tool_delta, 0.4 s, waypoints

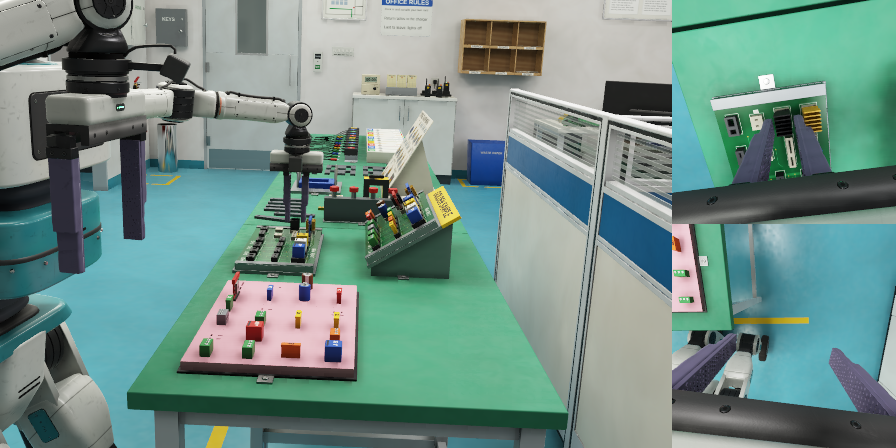R -250 219 774, 0 100 0, -19 0 -98, 128. L -89 418 1779, 0 100 0, 100 0 -4, 28. Base. Camera 1280, 1 24 97, 100 -3 0

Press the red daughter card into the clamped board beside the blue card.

R500500500 L471495465500500500500 B500500500
